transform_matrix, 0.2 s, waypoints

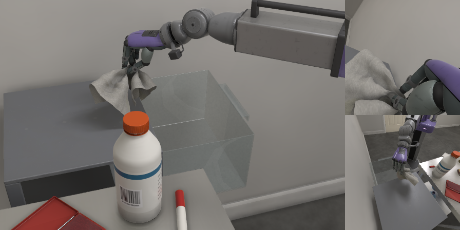R 885 111 353, 35 8 -94, 90 24 35, 0, tips 22 46 120, 21 60 122, 5 39 118, -12 47 119, -28 49 106. Camera 282 907 942, 41 -69 -60, -85 -52 1
matrix: -0.248 0.905 0.346 0.885 0.969 0.237 0.076 0.111 -0.014 0.354 -0.935 0.353; gripper: 0.000; thumb: 0.022 0.046 0.120; index: 0.021 0.060 0.122; middle: 0.005 0.039 0.118; ring: -0.012 0.047 0.119; little: -0.028 0.049 0.106

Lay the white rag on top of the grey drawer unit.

matrix: -0.255 0.871 0.420 0.915 0.967 0.240 0.090 0.156 -0.022 0.429 -0.903 0.346; thumb: 0.023 0.080 0.094; index: 0.019 0.030 0.109; middle: 0.006 0.035 0.115
